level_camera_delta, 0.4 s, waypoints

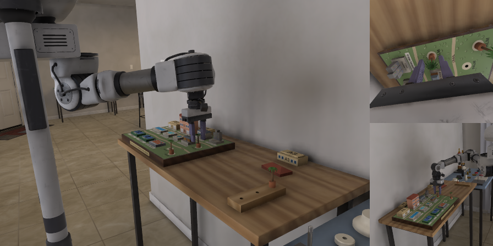R 38 290 1038, 2 100 0, -86 2 -51, 36. Base. Camera 1178, -1 21 98, 100 5 0

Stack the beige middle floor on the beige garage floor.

R502445516499499500500 B500500500
